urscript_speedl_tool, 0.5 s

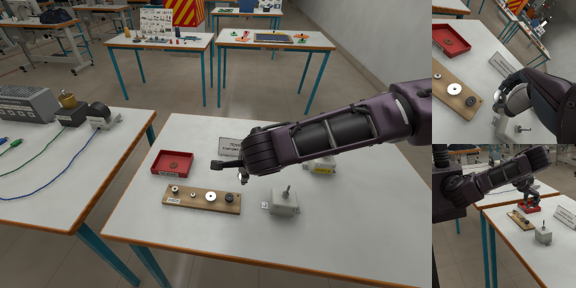R 72 398 323, -1 100 0, 9 0 100, 27, tips 13 19 104, 20 58 105, 5 58 105, -8 34 50, -18 34 45. Base. Camera 539, 0 67 74, 100 0 0

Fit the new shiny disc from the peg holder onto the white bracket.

speedl(in_tool([-0.200, -0.006, -0.015, 0.00, 0.00, 0.00]), a=5)
rq_move(216)
set_thumb([0.000, 0.000, 0.000])
set_index([0.000, 0.000, 0.000])
set_middle([0.000, 0.000, 0.000])
set_ring([0.000, 0.000, 0.000])
set_little([0.000, 0.000, 0.000])
set_base([0.000, 0.000, 0.000])
